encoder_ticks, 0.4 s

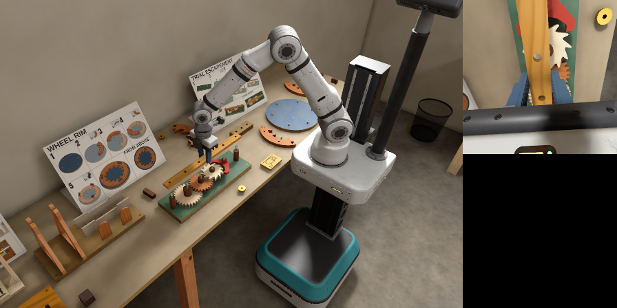R joints 45 30 108 0 42 -43, 418 -359 124, 0 0 -100, 3 100 0, 31. Torso joints 563. Base. Camera 1156 421 1113, -56 -48 -67, -65 76 0
2560,2386,3281,2046,2523,1560,31,563,0,0,2048

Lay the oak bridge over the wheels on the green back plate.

2537,2394,3290,2050,2507,1580,0,563,0,0,2048
